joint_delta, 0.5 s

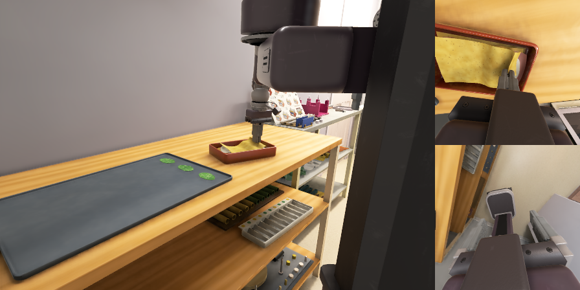R joints -11 14 35 121 0 10 11, 322 -140 1098, 0 0 -100, 0 -100 0, 94. L joints -4 87 2 51 -2 38 35, 589 158 919, 3 2 -100, 50 -87 0, 3. Torso joints 928. Base. Camera -437 267 1195, 96 5 -29, 5 -100 2

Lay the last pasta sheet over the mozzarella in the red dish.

R500500500500500501500500 L504529498477497495499529 B500500500
